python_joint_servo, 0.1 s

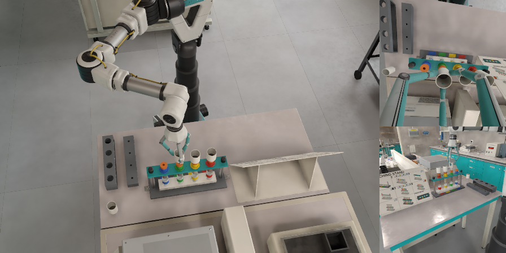R joints 97 58 -94 103 94 -88 -5, 585 -322 267, 3 4 -100, 64 77 5, 34, tips 0 -21 199, 21 13 199, -22 12 199. Torso joints 491. Base. Camera 1296 -630 1624, -50 25 -83, 44 90 1
arm.servo_j([1.688, 1.006, -1.643, 1.798, 1.636, -1.534, -0.086])
arm.gripper.move(0.034)
arm.move_thumb(0.000, -0.021, 0.199)
arm.move_index(0.021, 0.013, 0.199)
arm.move_middle(-0.022, 0.012, 0.199)
torso.move(0.491)
base.move(0.000, 0.000, 0.000)

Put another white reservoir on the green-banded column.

arm.servo_j([1.676, 1.008, -1.646, 1.801, 1.627, -1.521, -0.084])
arm.gripper.move(0.019)
arm.move_thumb(0.000, -0.010, 0.196)
arm.move_index(0.004, 0.004, 0.193)
arm.move_middle(-0.005, 0.004, 0.194)
